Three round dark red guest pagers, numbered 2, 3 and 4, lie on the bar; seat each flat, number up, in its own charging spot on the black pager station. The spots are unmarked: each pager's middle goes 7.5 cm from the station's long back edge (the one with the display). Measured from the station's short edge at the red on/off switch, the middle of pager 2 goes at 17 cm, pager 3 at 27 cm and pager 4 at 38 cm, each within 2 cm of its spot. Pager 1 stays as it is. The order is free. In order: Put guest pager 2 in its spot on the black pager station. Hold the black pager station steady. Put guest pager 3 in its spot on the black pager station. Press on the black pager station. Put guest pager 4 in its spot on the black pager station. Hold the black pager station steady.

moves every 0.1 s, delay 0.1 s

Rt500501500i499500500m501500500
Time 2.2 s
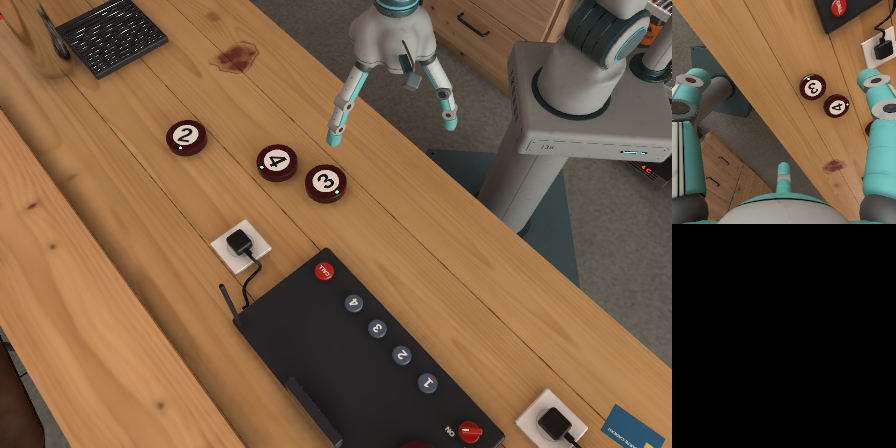C561 R519667395500600493406502533184t500394679i591553679m409553679e614598449

R495502502499500501500t500512500i490494500m510494500
R486506505498501503500
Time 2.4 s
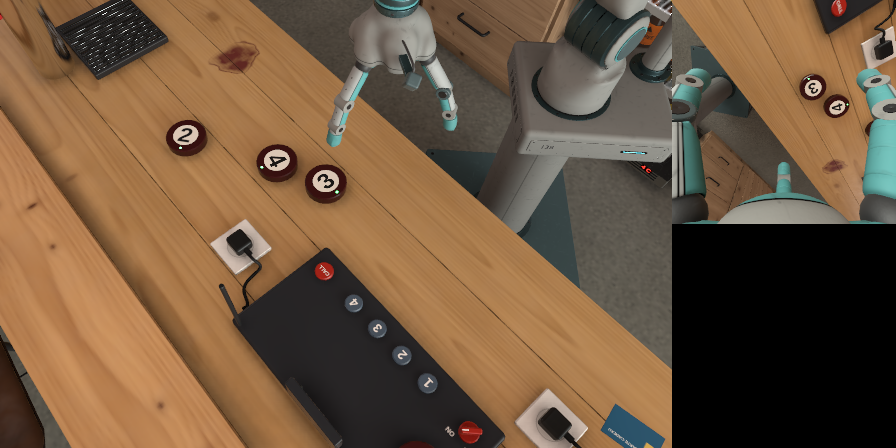C561 R519667395500600493405502533184t500395679i590552679m410552679e614598449

R476510509497502506500t500510499i491495499m509495499
R469514512495502508500t500507499i491495499m509495499
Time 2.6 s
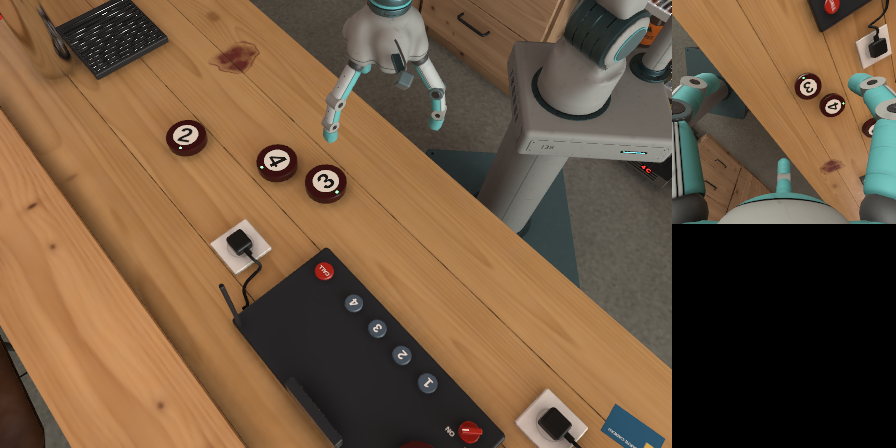C561 R515669396497600491406500534169t500406679i582547679m418547679e614598449

R463517514494502510500t500506500i490495500m510495500
R459519515494503511500t500506500i490494500m510494500
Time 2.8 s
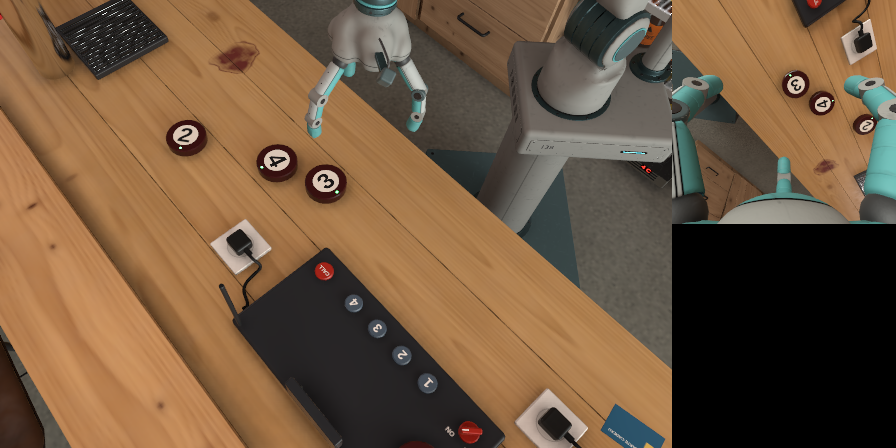C561 R507672399491599487406496535158t500410679i577544679m423544679e613599450

R457520516493503511500t500506500i489494500m511494500
R456520516493503511500t500507500i490494500m510494500
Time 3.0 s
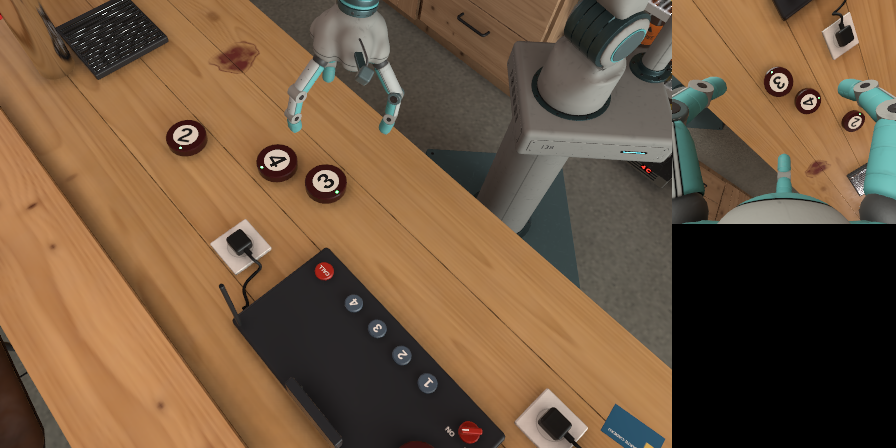C561 R498676402483597483408490538147t500414679i570541679m430541679e611599450

R456520517494503512500t500508500i490494500m510494500
R457520516493503512500t500508500i496497500m504497500
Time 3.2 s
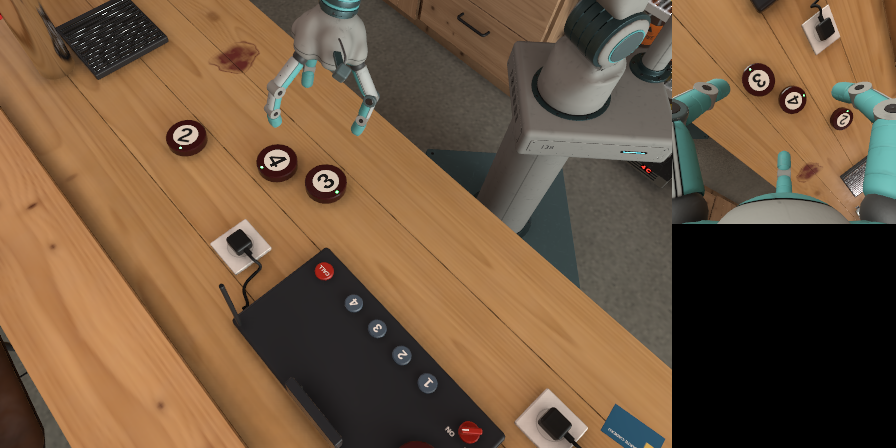C561 R488681405475594478410486540134t500418679i564537679m436537679e608600450

R457520517493503512500t500509500i496497500m504497500
R457521517493503512500t500509500
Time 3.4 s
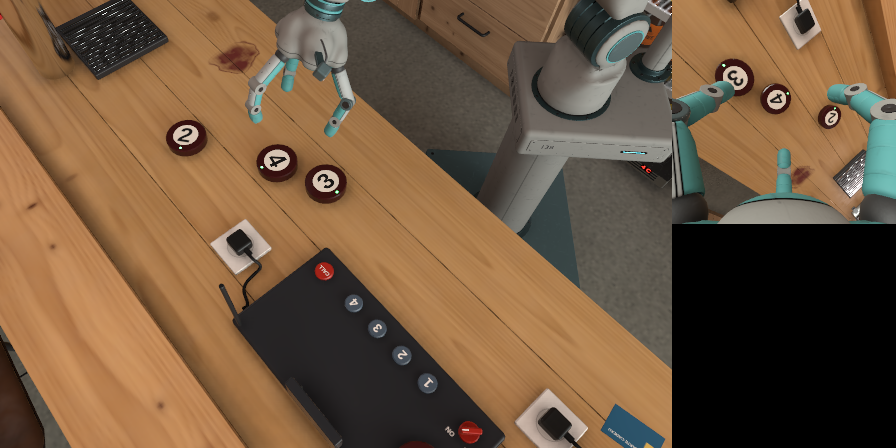C561 R478685408467591474412480543125t500423679i561535679m439535679e605601450

R457521516493503512500t500498500i498499500m502499500
R457522516494503512500t500507500i486492499m514492499
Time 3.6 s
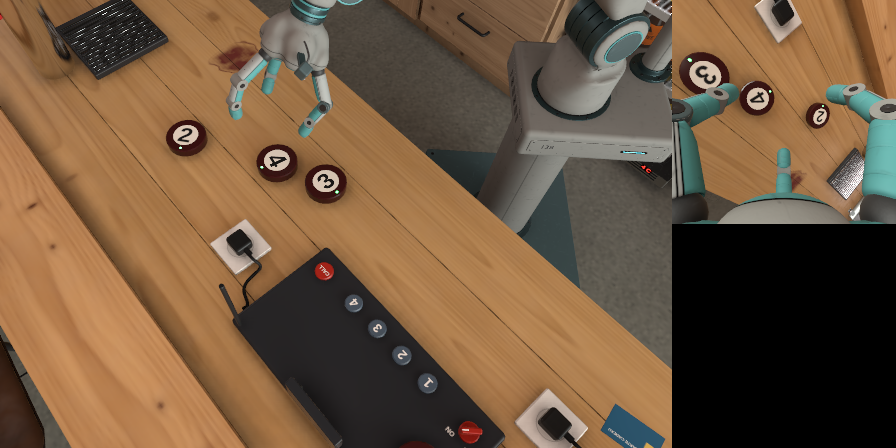C561 R468689412459586470415476546119t500429679i559534679m441534679e600603450

R457522517494503512500t500503500i499500500m501500500
R457521517493503512500t500505500
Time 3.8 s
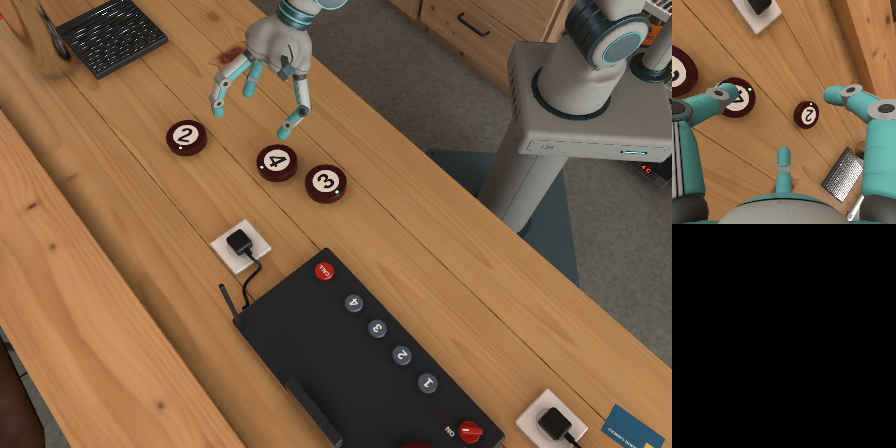C561 R458694415452581467418471549109t500430679i553531679m447531679e595606450

R457522517493503512500t500501500
R457522517493503512500t500501500
